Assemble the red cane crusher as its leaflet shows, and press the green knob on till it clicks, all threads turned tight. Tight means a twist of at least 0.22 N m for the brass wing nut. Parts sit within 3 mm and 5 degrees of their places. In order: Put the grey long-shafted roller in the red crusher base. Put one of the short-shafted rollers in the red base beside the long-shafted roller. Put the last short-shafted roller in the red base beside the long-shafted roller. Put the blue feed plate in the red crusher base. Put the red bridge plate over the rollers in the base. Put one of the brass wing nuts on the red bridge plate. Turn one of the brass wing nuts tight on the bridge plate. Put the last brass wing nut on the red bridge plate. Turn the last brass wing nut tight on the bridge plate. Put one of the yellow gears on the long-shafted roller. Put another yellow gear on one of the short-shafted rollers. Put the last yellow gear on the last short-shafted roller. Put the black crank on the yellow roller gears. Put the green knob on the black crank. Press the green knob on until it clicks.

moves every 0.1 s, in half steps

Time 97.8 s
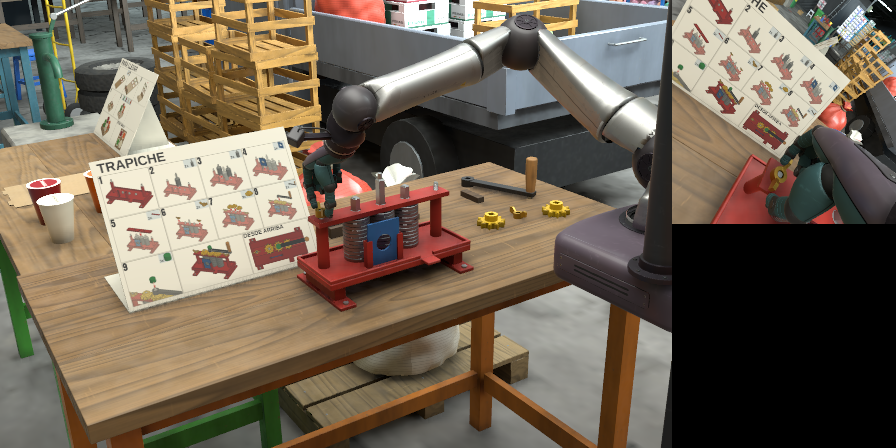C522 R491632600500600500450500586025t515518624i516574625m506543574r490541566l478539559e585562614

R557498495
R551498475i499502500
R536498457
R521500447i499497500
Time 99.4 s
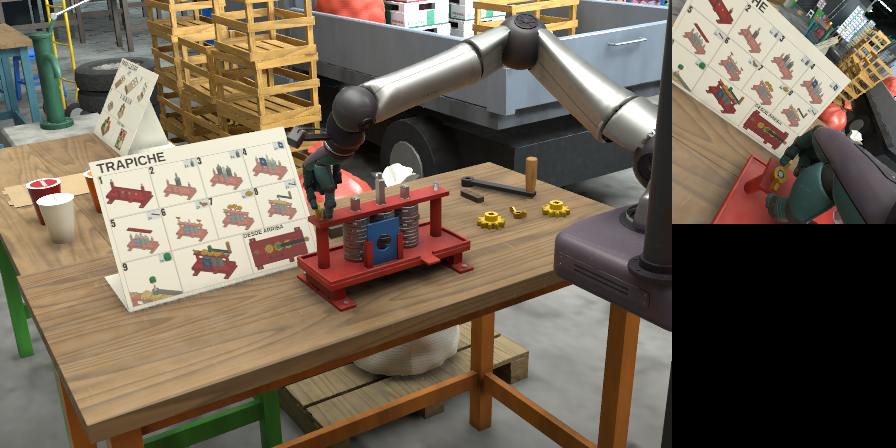C522 R491632600500600500450500586025t515518624i516574626m506543574r490541566l478539559e585561614

R557498495i499505500
R553498477
R537498458i499500500
R522500448i499498500e490498490
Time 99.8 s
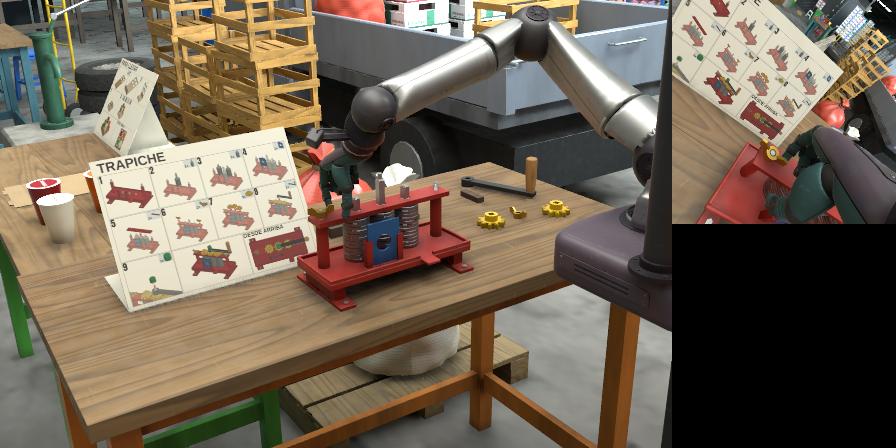C522 R498632597500600500450500587028t515518624i515581626m506543574r490541566l478539559e590558616

R499500445i499496500
R481500449i500494499
R462498461i501493499
R451498478i501493499
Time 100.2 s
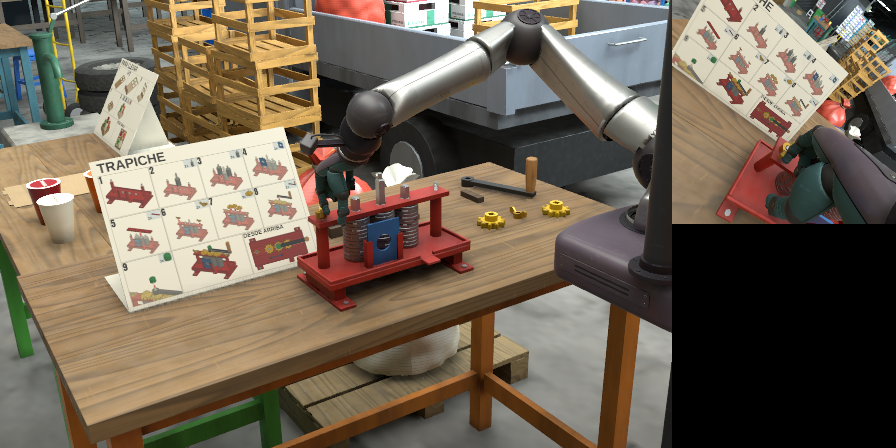C522 R495632589500600500450500587026t515518624i514576625m506543574r490541566l478539559e585559613

R449500502i501495500
R453500523
R467500540
R485498551i501502501
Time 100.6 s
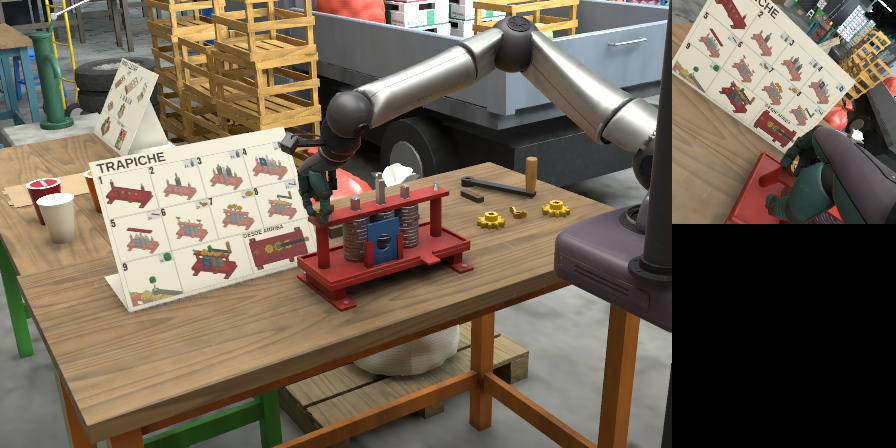C522 R487632593500600500450500587023t515518624i515570625m506543574r490541566l478539559e580562610

R506498552i501504501
R526498550i500505501
R543500536i499505500
R553500521i499505500e542490526
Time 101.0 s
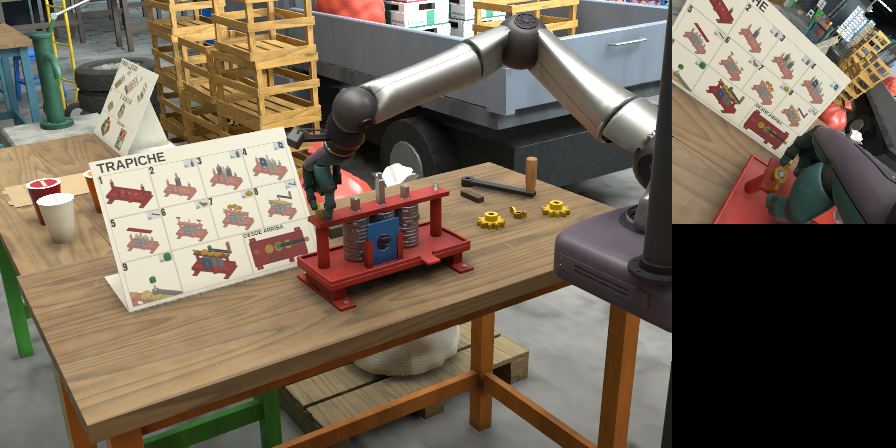C522 R490633600500600500450500586025t515518624i516574625m506543574r490541566l478539559e585561614

R557498498i499505500
R553498477
R537498458i499500500
R522500448i499498500
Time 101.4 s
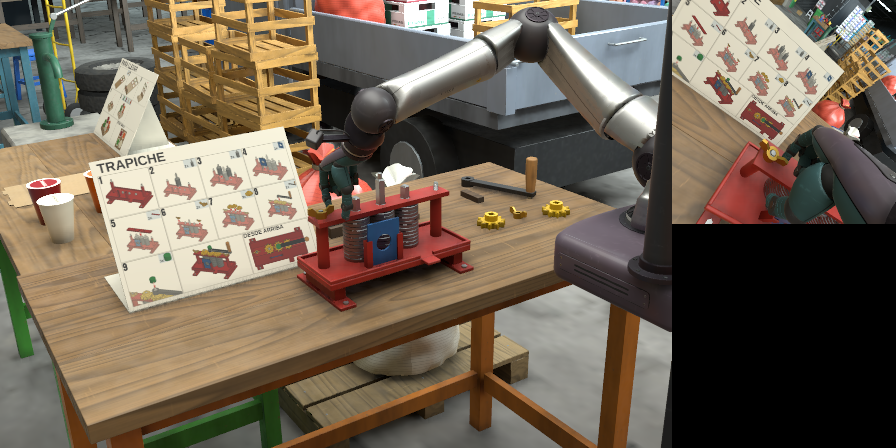C522 R498633597500600500450500587028t515518624i515581626m506543574r490541566l478539559e590559616

R501500443i499496500
R482498447i500494500
R465498461i501493500
R452498477i502493499
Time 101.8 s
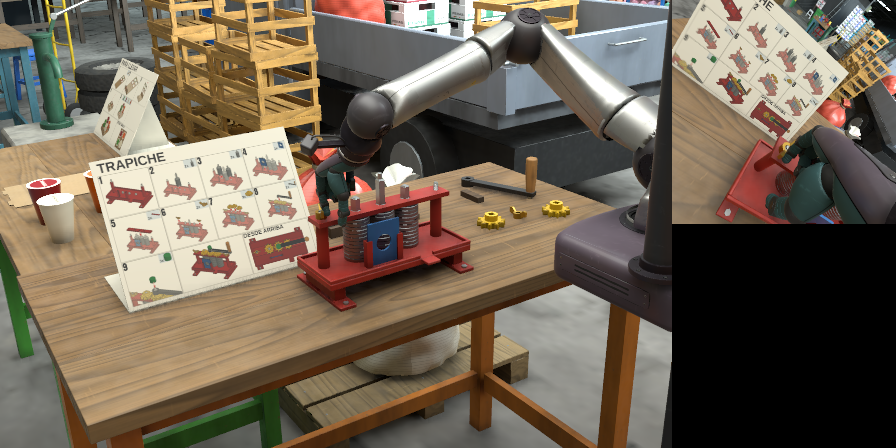C522 R495633590500600500450500587026t515518624i514576626m506543574r490541566l478539559e585559613

R448500501i502494499
R453500520
R467500540i501500500e489522505
R482498551i500502501
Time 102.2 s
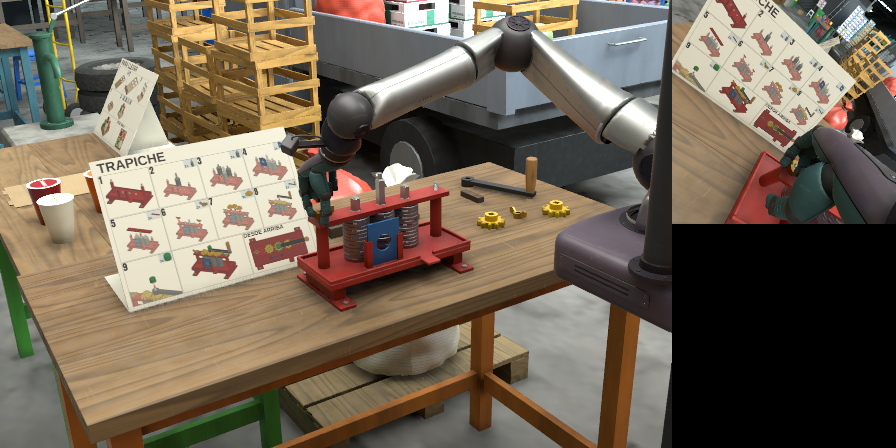C522 R488633591500600500450500587023t515518624i516570624m506543574r490541566l478539559e580562610

R505498554i500504501
R523498550i499505501
R542500537i499506501
R553498521i499505500
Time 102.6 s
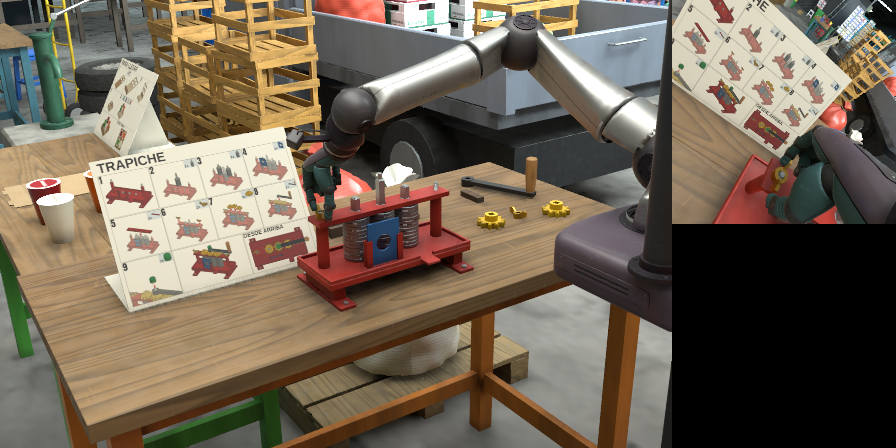C522 R490633600500600500450500586025t515518624i516574626m506543574r490541566l478539559e584562614

R557498498i499505500
R551498481
R537498478i499500500
Ri499498500
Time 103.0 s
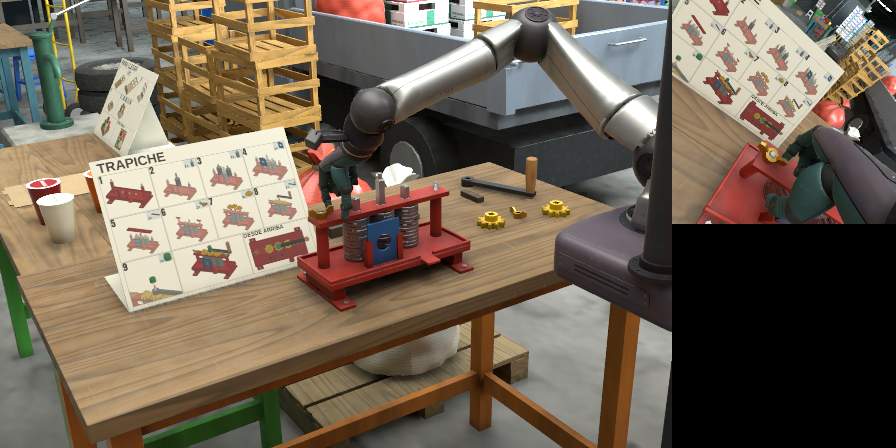C522 R497633598500600500450500587028t515518624i515580626m506543574r490541566l478539559e590559616

Ri499496500
Ri500495500
Ri500494499
R503498497i501494499
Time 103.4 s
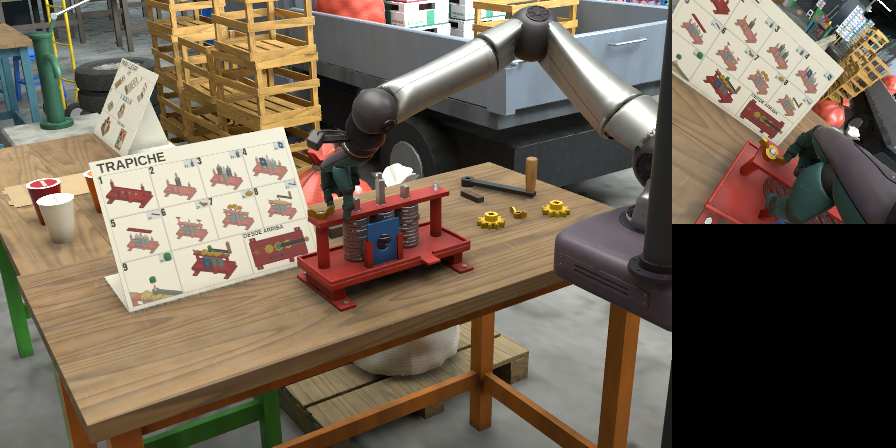C522 R498633598500600500450500587028t515518624i514579625m506543574r490541566l478539559e590558616

Ri501494499
R503498494i501493499
R504498490
R506498486i501493500
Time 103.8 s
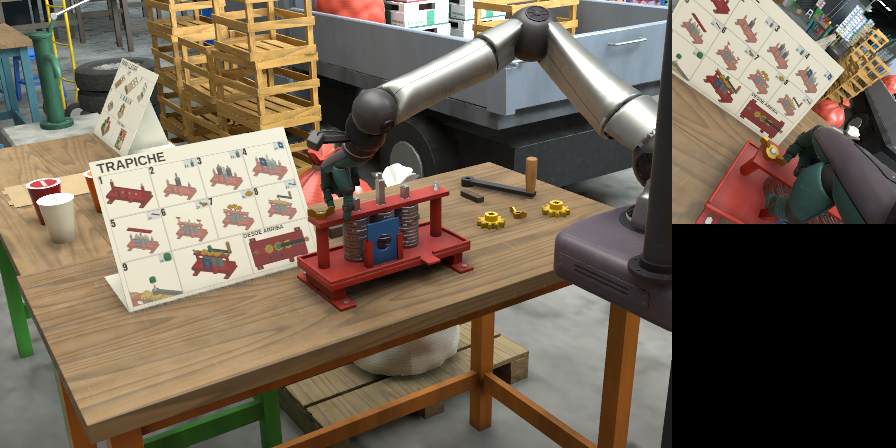C522 R498633598500600500450500587027t515518624i514577625m506543574r490541566l478539559e590558616

R507498482
R507498482i501492500
R506498480i501492499
R503498480i501491499
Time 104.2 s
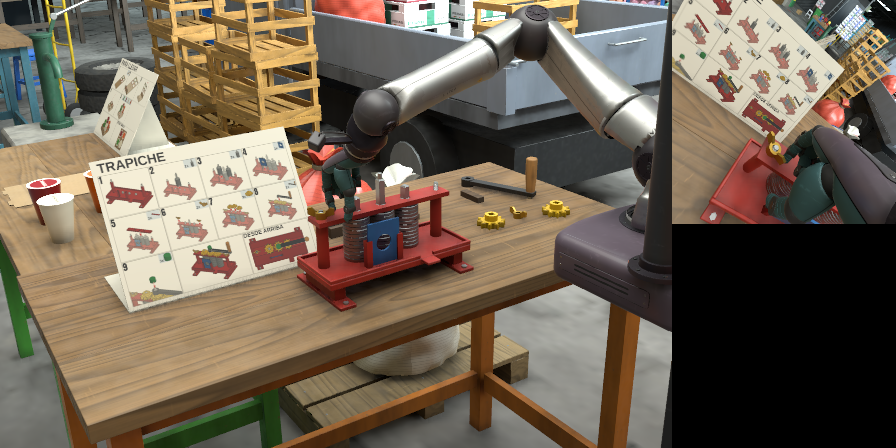C522 R499633595500600500450500587027t515518624i515577626m506543574r490541566l478539559e589558615

R503498480
R500498480i501491499
R500498480
R497498480i502491499
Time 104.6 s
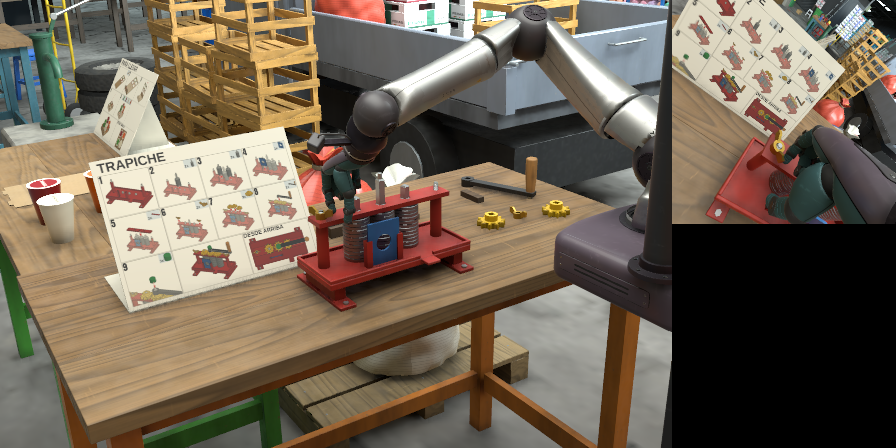C522 R498633593500600500451500587027t515518624i514577625m506543574r490541566l478539559e588558614

R495498480i502491499e487508496
R493498479e485510496
R489498477i503489499
R488498476
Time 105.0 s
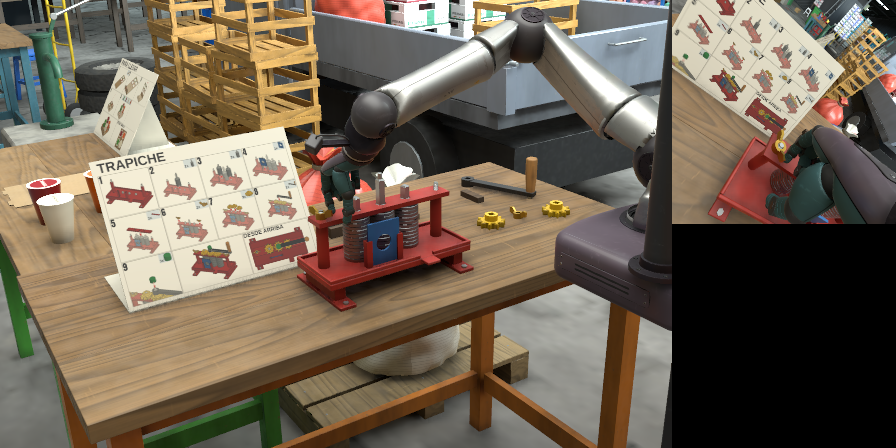C522 R498633592501600501452500588027t515518624i513578626m506543574r490541566l478539559e587558614

R485498476i504487498
R482498476i504486498
R500500497500500500500
Ri505485498
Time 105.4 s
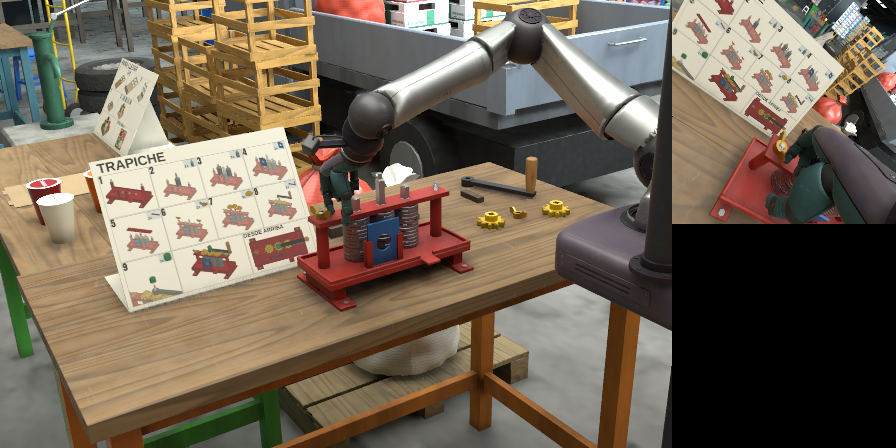C522 R497633592501600501453500588027t515518624i513578625m506543574r490541566l478539559e585559613

hold
hold
hold
hold
R503498494
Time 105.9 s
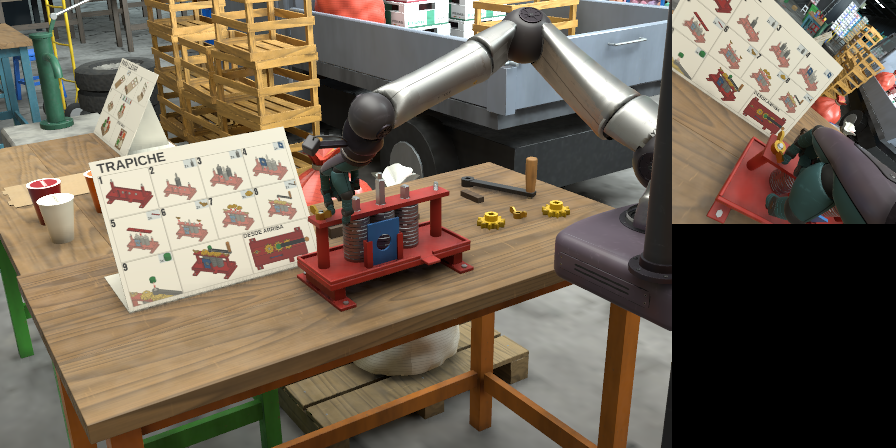C522 R498633593501600501453499588026t515518624i516575625m506543574r490541566l478539559e586558613

R507498499
R510498504
R511492506i500495500
R510468504t501511499i500492499m500500499r500500499
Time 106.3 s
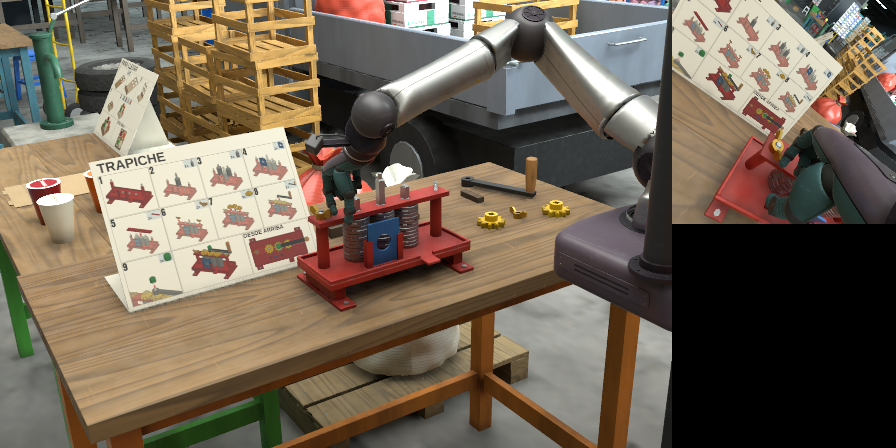C522 R499633594501600501452500588022t515518624i517569625m506543574r490541566l478539559e588558614

R510438504500500500500t502524495i501483495m500500497r500500497l501501498
R515408513500510500500t500501500i499505501m500501500r500499500l501500500
R529394525500522500500i498511502m500500501r500500501l500500501e534456489
R554402548500532500500e551456498
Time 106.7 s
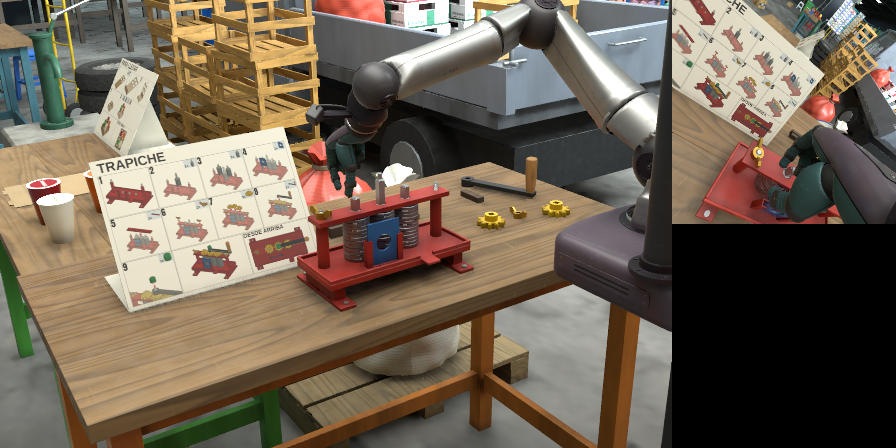C522 R501621595501600501456500590015t516526624i516569625m506544574r490540566l479539559e592552613

R577424568500538500500e566460508
R595454584500540500500e582466516
R603478592500540500500e586474520
R607498594500540500500
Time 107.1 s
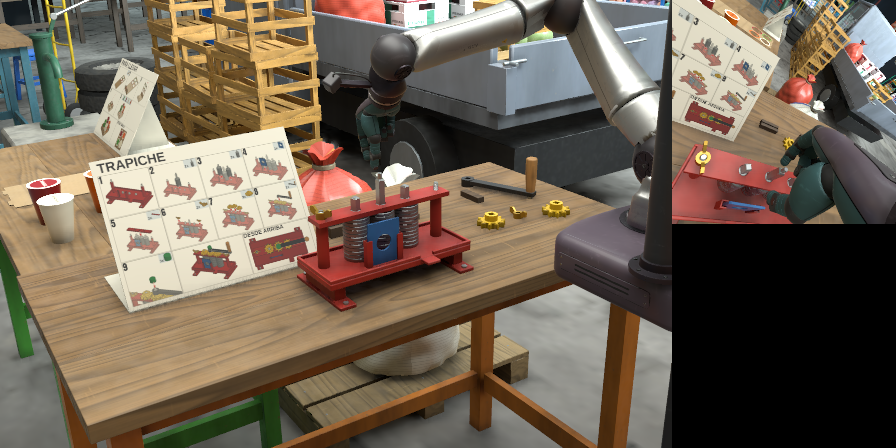C522 R514612608501600500476500597021t515522624i515573625m506543574r490540566l478539560e604546615

R607512597500540500500
R609522595500540500500
R606528595500540500500
R606534595500540500500e575502517
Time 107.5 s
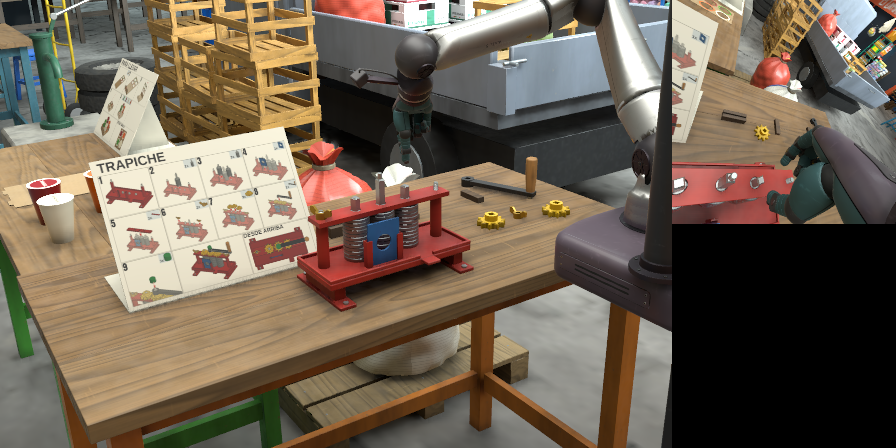C522 R533615625500600500502500600021t515522624i515573625m506543574r490540566l478539560e618544617

R605538594500538500500e570508518
R606542592500538500500e568512518
R605544591500538500500
R603548589500540500500
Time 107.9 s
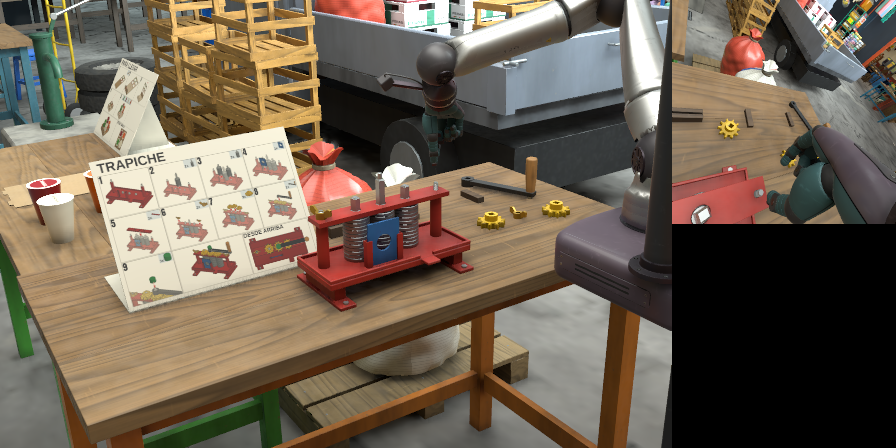C522 R550622640500600500523500597021t515522624i515573625m506543574r490540566l478539560e630545620

R600552589500540500500
R599554588500540500500
R599556588500540500500e546528516
R599558588500540500500e544532519
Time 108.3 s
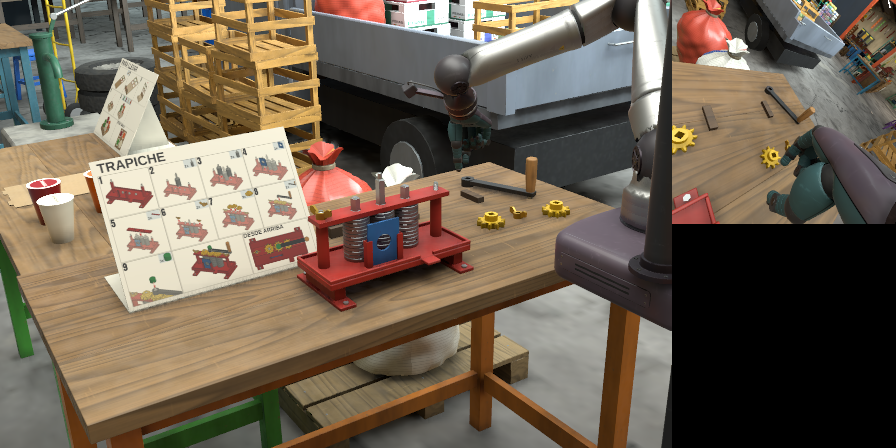C522 R564630653500600499542501591021t515522624i515573625m506543574r490540566l478539560e638548622

R599560588500540500500e539536520
R598562586500540500500e535538522
R596566585500540500500
R593570582500540500500
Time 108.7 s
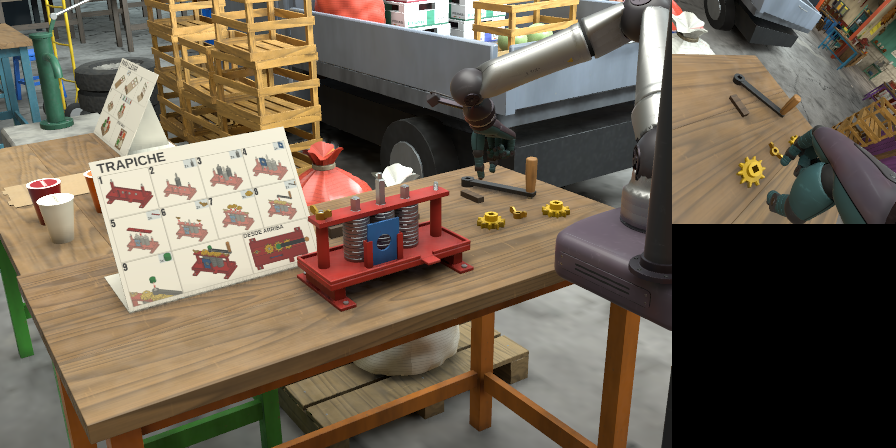C522 R581642669500600499563501577021t515522624i515573625m506543574r490540566l478539560e644554626

R592572581501538499500
R589576578501538499500
R582578574501536499500
R566576556501532501500e509562527
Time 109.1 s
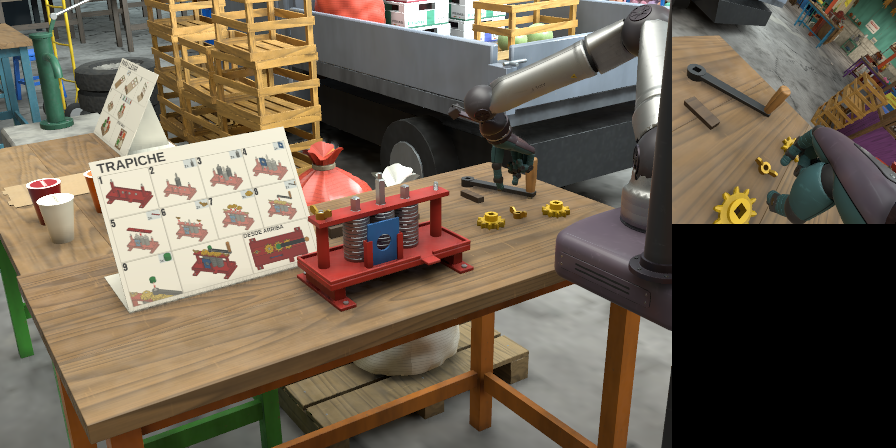C522 R595654682500600499578501562021t515522624i515573625m506543574r490540566l478539560e647562629

R546566539501526501500
R527544519
R511522509501508499500
hold
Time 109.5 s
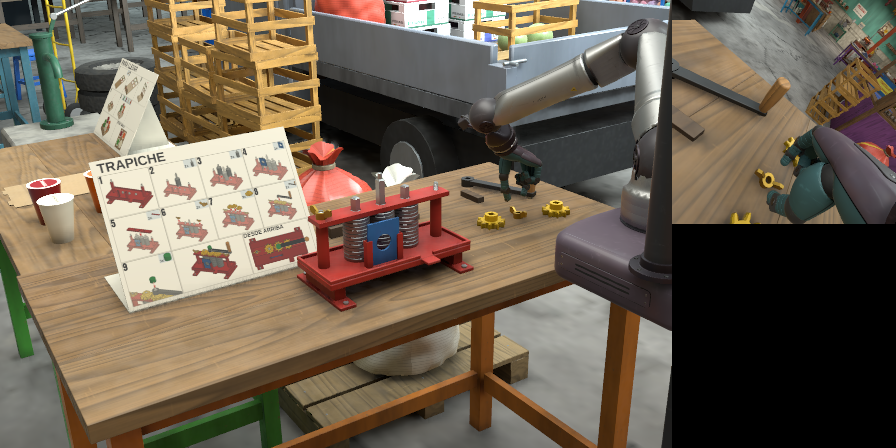C522 R600661686499600499584501555021t515522624i515573625m506543574r490540566l478539560e648569632

R501500499
hold
hold
R506514497
R509532497500502500500
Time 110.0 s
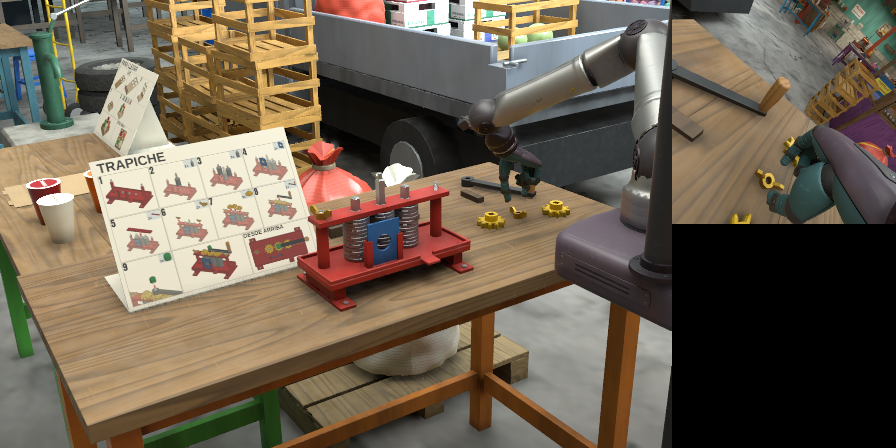C522 R600663686500600500584500555021t515522624i515573625m506543574r490540566l478539560e648569632

R510544496
R509546497501502501500
R506542497
R503538497
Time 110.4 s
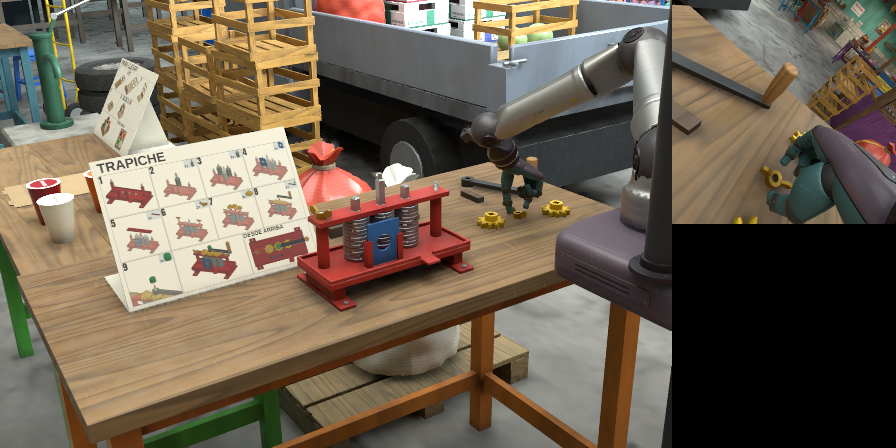C522 R601670686500600500584501554021t515522624i515573625m506543574r490540566l478539560e648573634

R501526499
hold
R501504499
Rt500506500i500496500
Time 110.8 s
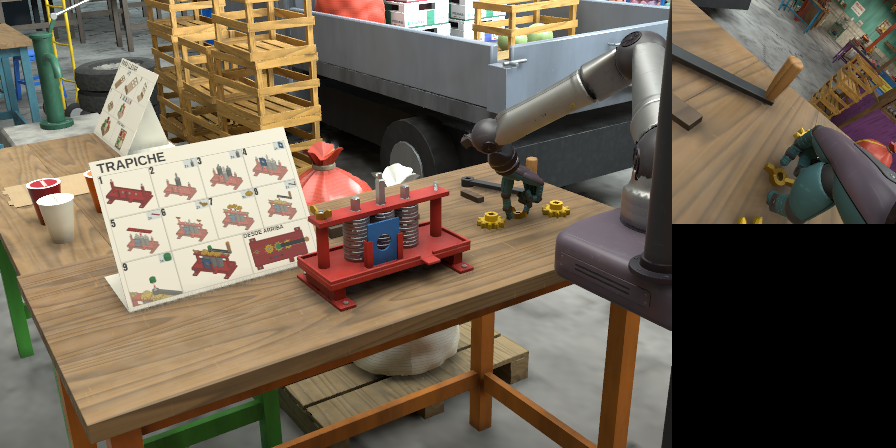C522 R601673686499600500584500554021t515522624i515572625m506543574r490540566l478539560e647575635

hold
Rt500506500i500496500
Rt500504500i500496500
Rt500504500i500496500
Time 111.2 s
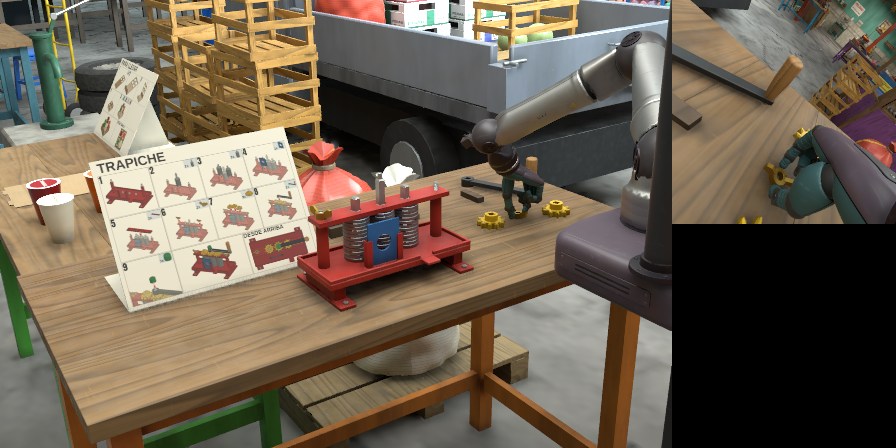C522 R601673686499600500584500554012t515528624i515568625m507543574r490540566l478539560e647575634

Rt500504500i500495500
Rt500504500i500495500
Rt499504500i500495500
Rt500504499i500495499
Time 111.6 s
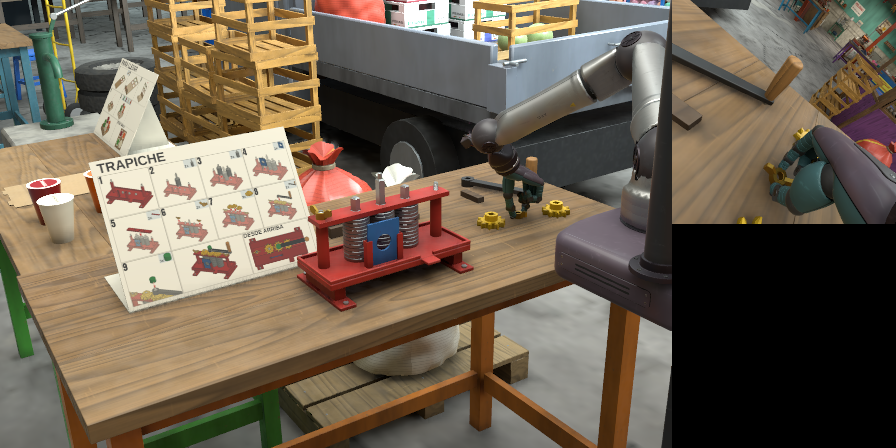C522 R601673686499600500584500554007t515532625i515564626m507543574r490540566l478539560e647575634

Rt501513495i502487495m500500498r500500497l501500498
Rt503522492i504479492m500500497
Rt503523491i504478491m500500497r500500497l501500497
Rt502523491m500500497r500500497
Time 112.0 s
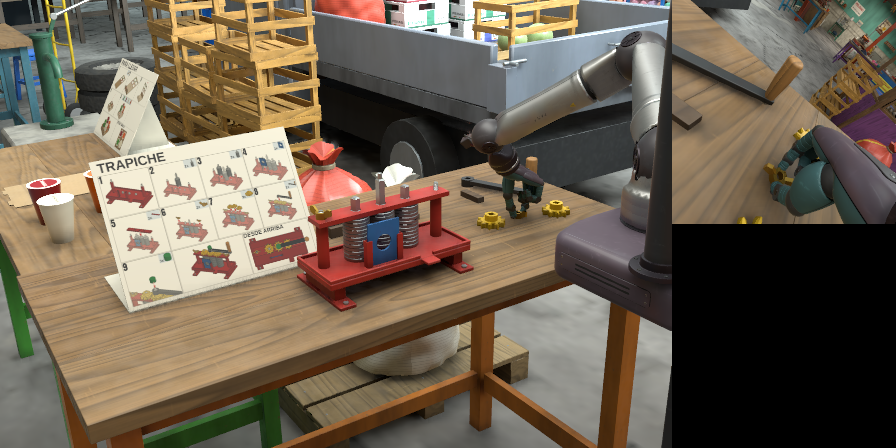C522 R601673686499600500584500554004t515533624i516562625m507543571r490540563l479539557e647575635

Ri503478491m500500497l501500497
Rm500500497r500500497
Rm500500497l500500498
Rm500500497r500501497l500500498
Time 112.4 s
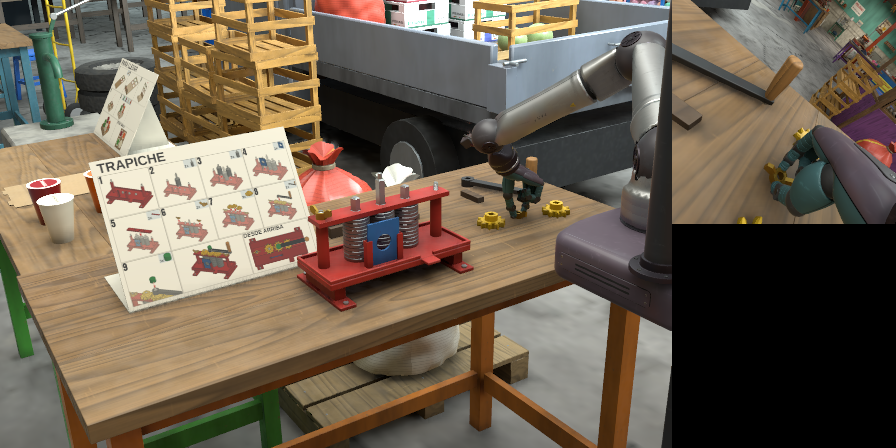C522 R601673686499600500584500554004t515533624i515562625m507544567r490540560l479539554e647575634

hold
Rm500500497r500501497l500501498
R500486497
R499464496500496500500
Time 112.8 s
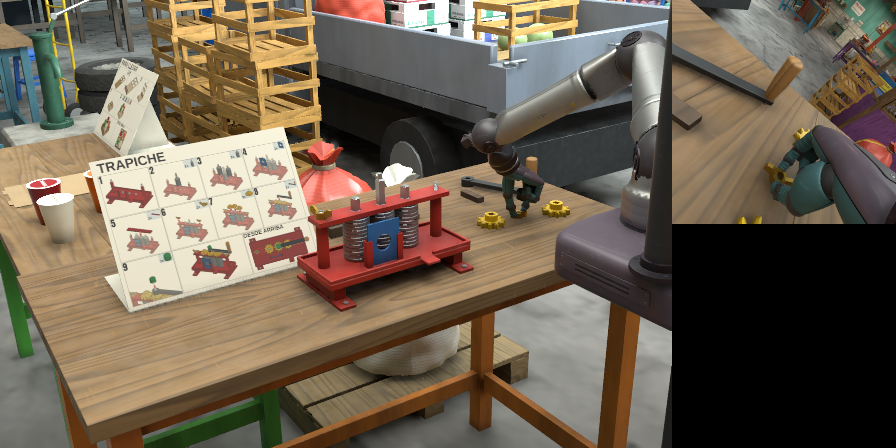C522 R601672686499600500584501554004t515533624i515562625m507544564r490541557l479540552e647575634

R487436487500490500500m500501499r500501499l500501499
R469414468500480500500
R449402450500470500500e502436473
R432400432500464500500e498434472
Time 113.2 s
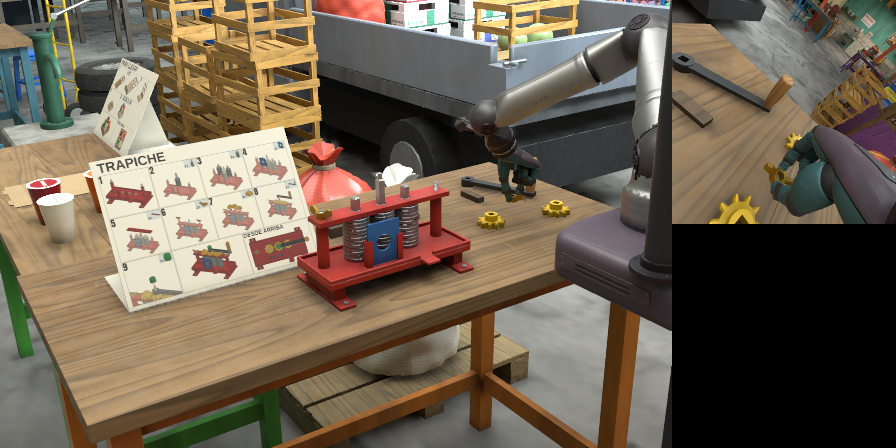C522 R596659681499600500578501563005t515533624i515562625m507545563r490542556l478541551e648566631

R422404422500462500500e489438472
R415408415500460500500e482442473
R412416412500460500500
R410420409500460500500
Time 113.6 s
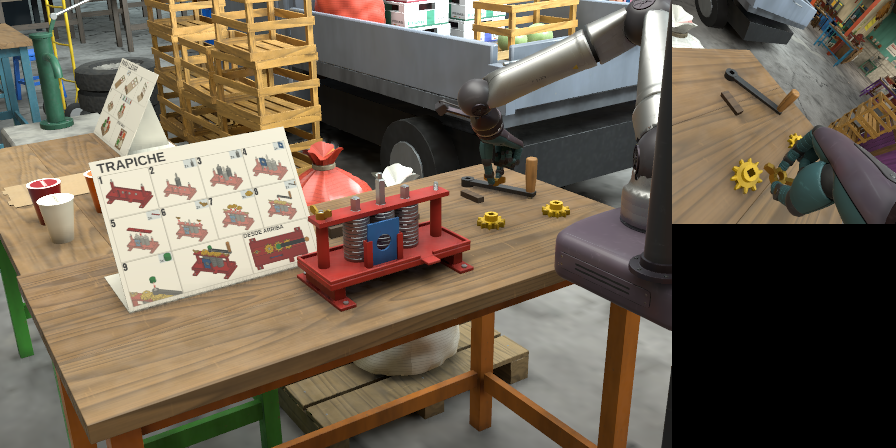C522 R582644668499600500562500579005t515533624i515562625m507545563r490542556l478541551e646556626

R410424409500460500500
R405428408500460500500
R404432406500460500500e458470482
R403438405500462500500e454476486
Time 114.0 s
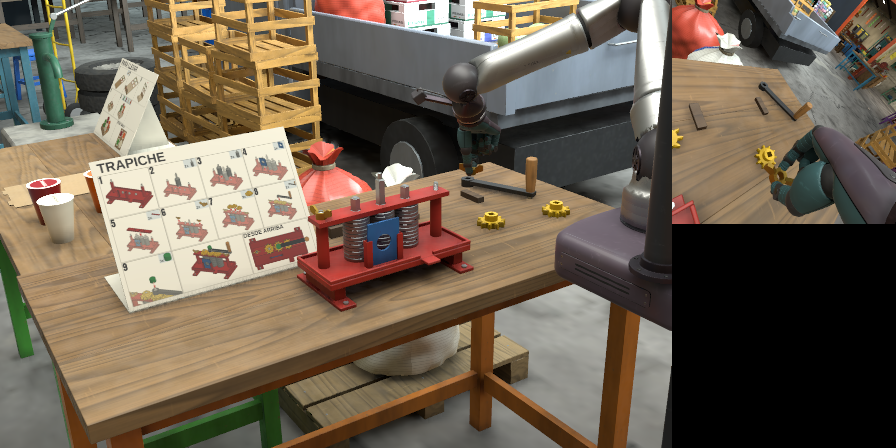C522 R567633653500600500543500590005t515533624i515562625m507545563r490542556l478541551e641549622

R404446404500462500500e449484491
R404458404500462500500
R415478415500466500500
R435504435500472500500
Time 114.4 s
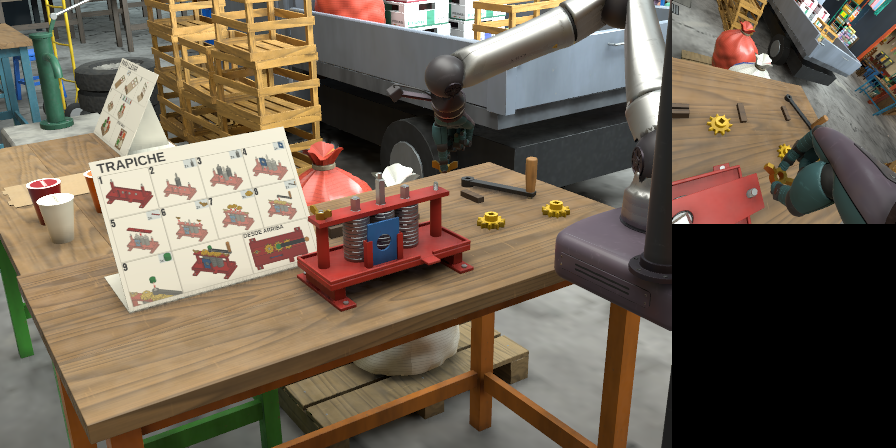C522 R551627639500600500524500597005t515533624i515562625m507545563r490542556l478541551e632546621

R461516460499482501500
R482516478499490501500
R494508491
hold
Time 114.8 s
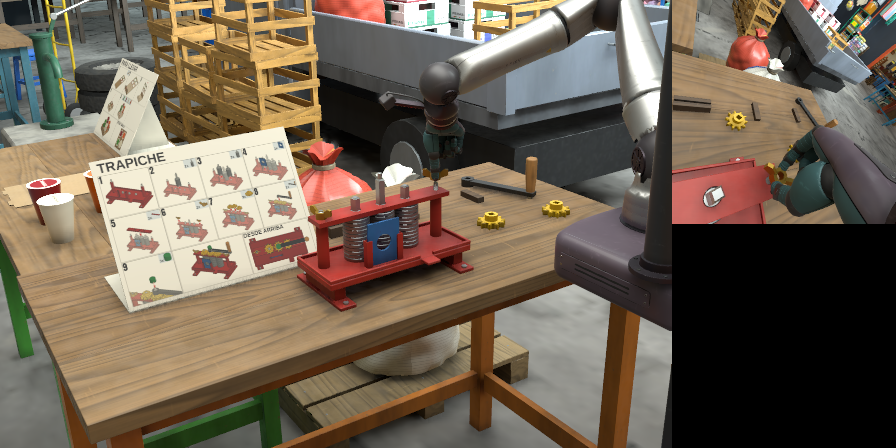C522 R547629635500600500517500598005t515533624i515562625m507545563r490542556l478541551e628547622

hold
R503498500
hold
hold
R503498500
R504498501
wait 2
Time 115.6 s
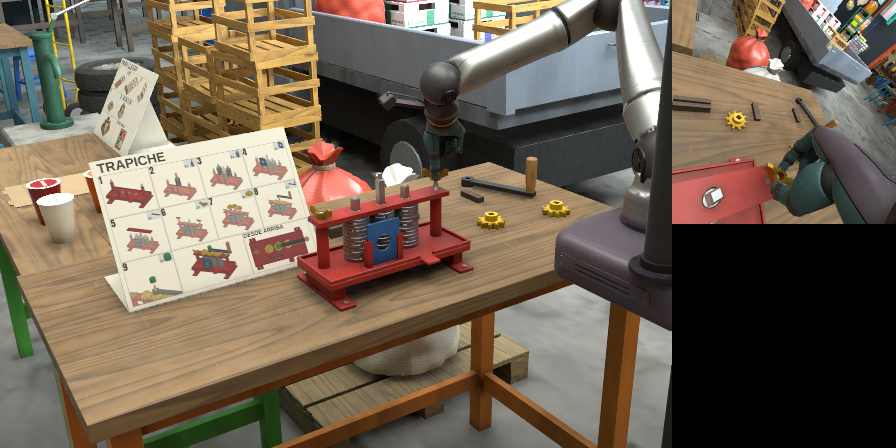C522 R548629635500600500517500598005t515533624i515562625m507545563r490542556l478541551e628547622

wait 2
R501500499
R503506497
R503510497
R503514497
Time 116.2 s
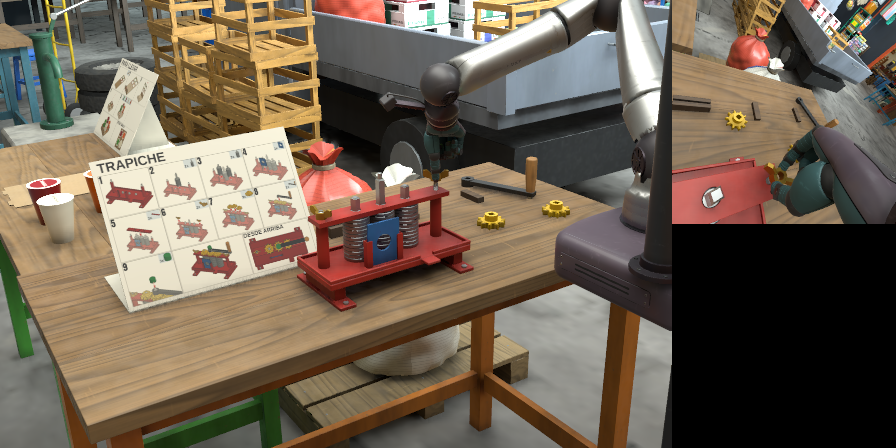C522 R548630635500600500518500598005t515533624i515562625m507545563r490542556l478541551e628548622

R501514499
R501514499
R503512500
R501512499
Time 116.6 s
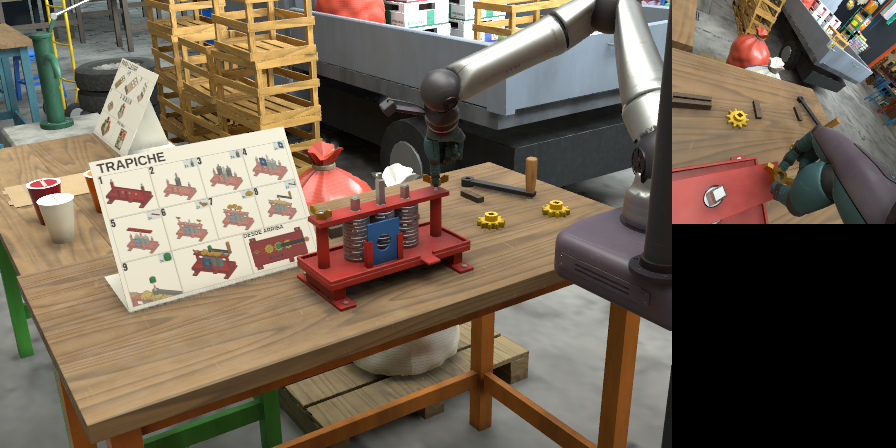C522 R548633635500600500518500598005t515533624i515562625m507545563r490542556l478541551e627549623

R501510499
hold
R501498499
R503498500
hold
Rt504523491r499501499l500501500
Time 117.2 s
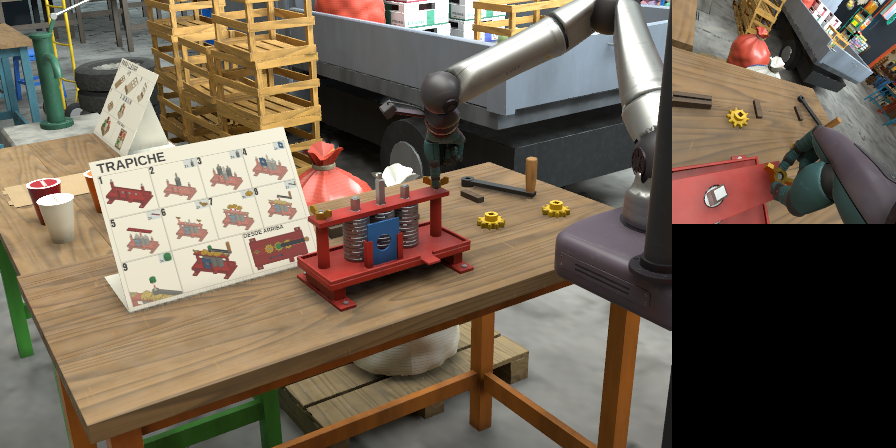C522 R548633635500600500517500598005t515533624i515562625m507545563r490543556l478542551e627549623

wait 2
Rt503521493i504480493
Rt501509497i501491497
R503498500t500499500i499500500
Rt500498500i499503500
Rt500496500i500504500
Rt500487500i500513500m500499503r500499502l500499501
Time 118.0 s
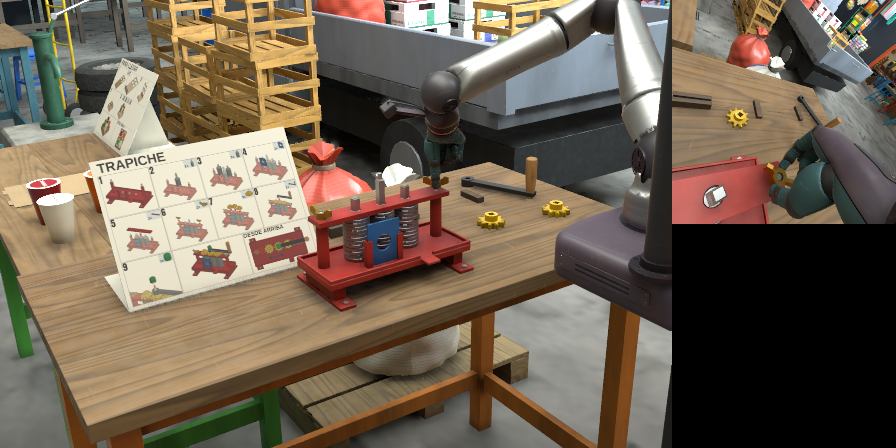C522 R548633635500600500517500598010t515530624i515565625m507545563r490543556l478542551e627549623

Rt500487500i500510500m500500506r500498506l501498505
Rt500492500m500500506r500499504l500499503
Rm499500506r501497504l501499505
Rm499499505r500499505l501499504
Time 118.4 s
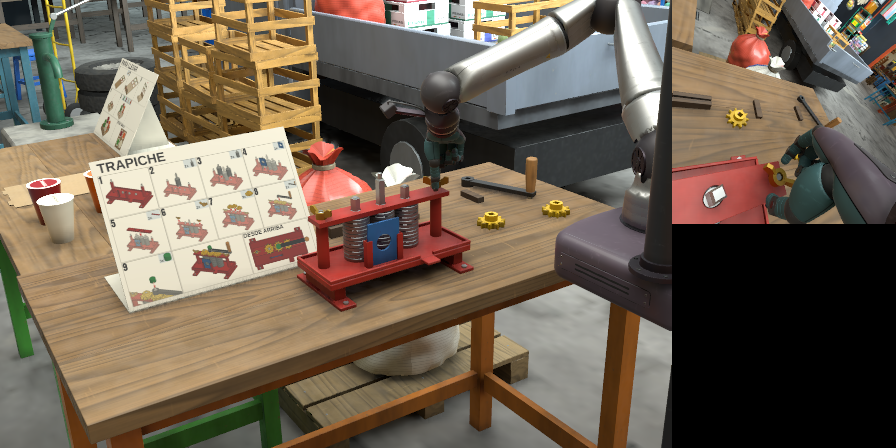C522 R548633635500600500517500598026t515518624i515575625m506544571r490540562l478540556e627549623

Rl501499504
Rm500500502r500501503
Rl500500501
Rr500500501
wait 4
R501500496
hold
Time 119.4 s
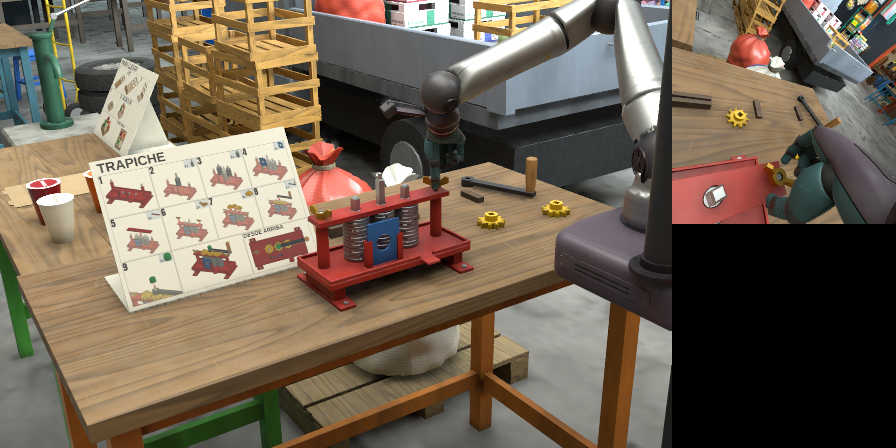C522 R548633635500600500517500598026t515518624i515575625m506543574r490540566l478539559e627549623

hold
hold
R517492486
R530486471
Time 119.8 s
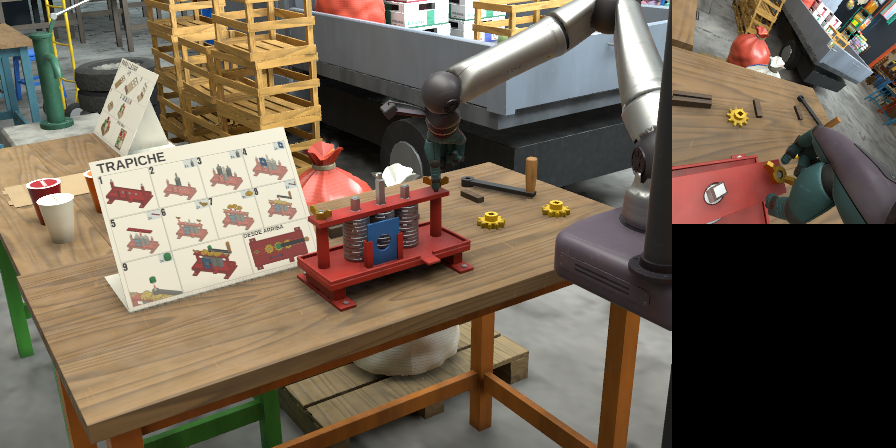C522 R548633635500600500517500598026t515518624i515575625m506543574r490540566l478539559e627549623

R533486457
R525492448
R504498446
R485500447
